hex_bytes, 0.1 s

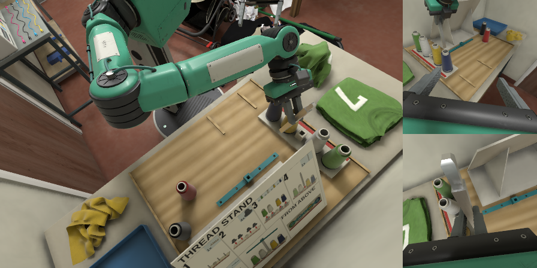R 171 546 292, 26 80 -53, -90 1 -43, 13. L 109 516 660, -25 41 -88, -95 7 30, 110. Camera 769, -15 89 43, 99 17 0

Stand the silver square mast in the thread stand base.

81B74780C88A8BD76FFFF7FE8007FB800800800000
